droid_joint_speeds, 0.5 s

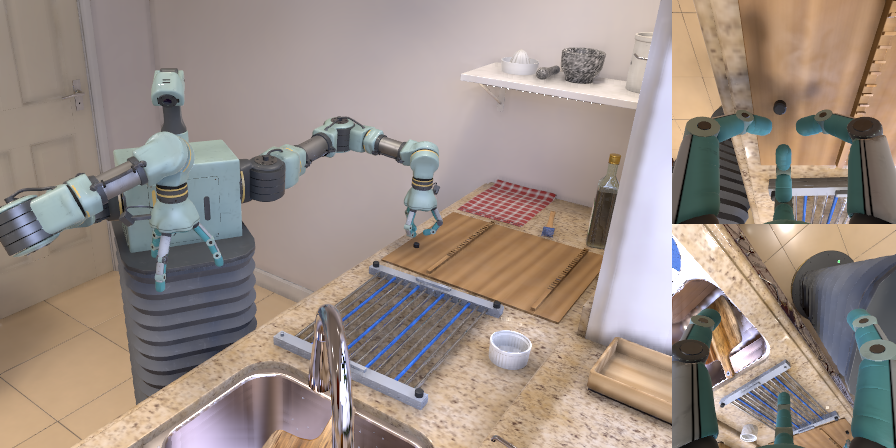R joints 105 22 -68 119 -114 134 89, 340 -61 488, 0 0 -100, -82 58 0, 142, tips 0 -82 147, 71 41 147, -71 41 147. L joints 84 131 -89 101 -119 104 -3, 52 678 305, 0 -1 -100, 50 87 0, 30, tips 0 23 132, 20 -11 133, -19 -12 132. Torso joints 372. Base. Camera 1530 -233 1128, -83 36 -42, 39 92 2

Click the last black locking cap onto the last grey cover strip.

[0.00, 0.00, 0.00, 0.00, 0.00, 0.00, 0.00, 0.00, 0.000, 0.000, 0.000, 0.000, 0.000, 0.000, 0.000, 0.000, 0.000, 0.02, 0.00, -0.05, 0.00, 0.00, -0.05, 0.02, 0.79, 0.000, 0.000, 0.000, 0.000, 0.000, 0.000, 0.000, 0.000, 0.000, 0.000, 0.000, 0.000, 0.000]
